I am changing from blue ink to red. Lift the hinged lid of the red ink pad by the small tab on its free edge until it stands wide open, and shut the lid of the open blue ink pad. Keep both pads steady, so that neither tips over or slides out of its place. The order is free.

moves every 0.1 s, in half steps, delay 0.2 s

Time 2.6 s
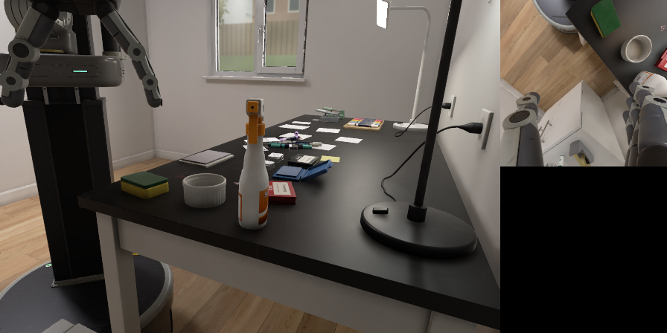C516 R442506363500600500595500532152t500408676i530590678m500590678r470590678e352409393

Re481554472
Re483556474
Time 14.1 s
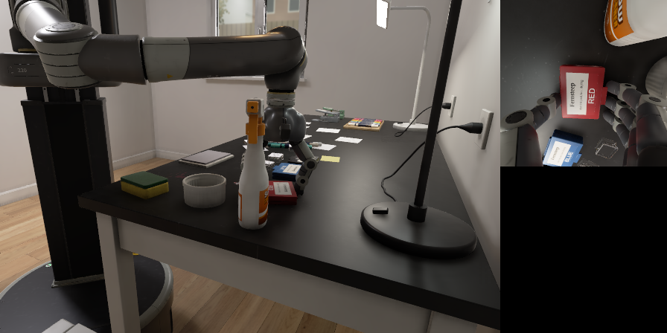C516 R516558414499600500400499502074t500450676i530546678m500547678r470548678e419492400

Rr500493500
Rt500506500i500494500m500495500r500500499
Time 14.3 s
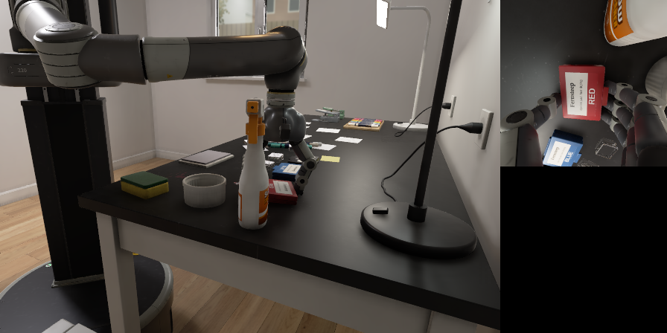C516 R516558414499600500400499502071t500449676i530543678m500544678r470542678e419492400

Rt500512498i500490499m500490499r500500499
Rt500515498i500489499m500489499r500499499
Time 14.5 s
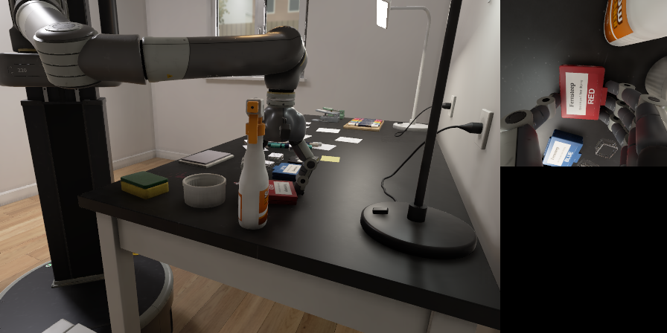C516 R516558414499600500400499502076t500448676i530547678m500547678r470539678e419492400

Ri500492499m500492499r500496499
Rt500512499i500493500m500493500r500493500
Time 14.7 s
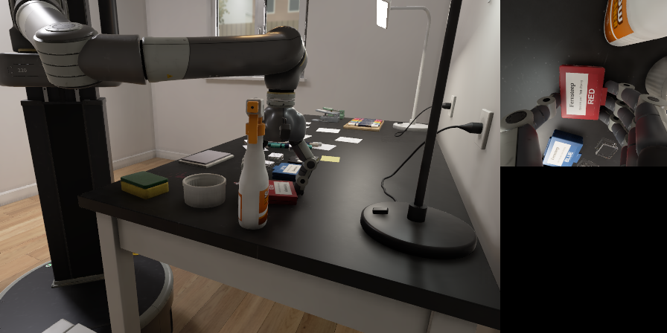C516 R516558414499600500400499502068t500452676i530542678m500542678r470541678e419492400

R500500502496500501500
R502500502491500502500
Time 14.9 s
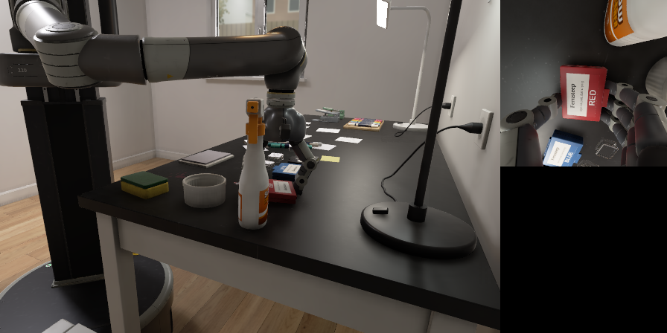C516 R516558414499600500400499502067t500452675i530542678m500542678r470541678e419492400

R502500502487500503500i500494499
R502500502485500505500
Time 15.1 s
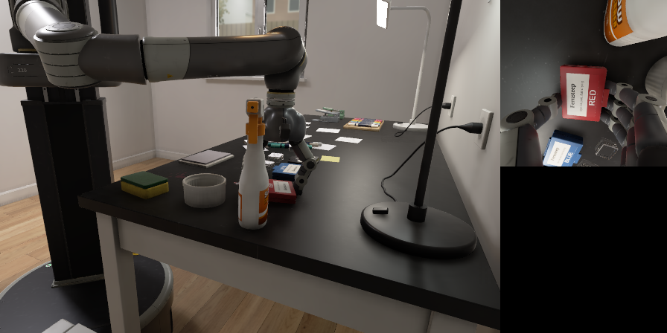C516 R516558414498600497400499502067t500452676i530541679m500542678r470541678e420491400

R502500502483500505500
R500502502485500505500
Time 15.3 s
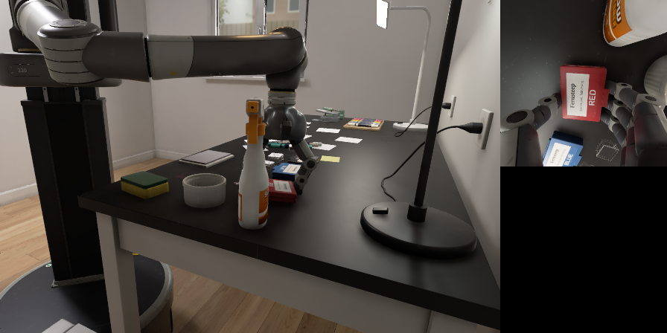C516 R516558414497600493400497502066t500452676i530541678m500542678r470541678e422489401

R500502502485500505500e519474508
R502502502487500503500
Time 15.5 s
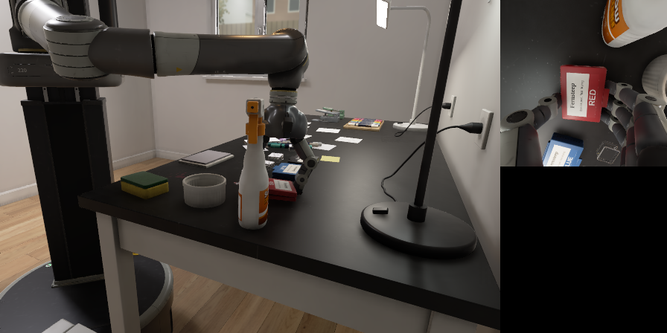C516 R517557414496599487400496503066t500452676i530541678m500541678r470541678e424487402

hold
hold
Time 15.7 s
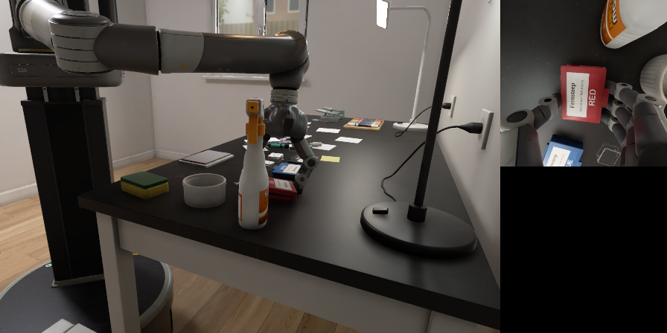C516 R517557415494598482400494503066t500452676i530541678m500541679r470541678e426485403

R500500500500500500500
hold
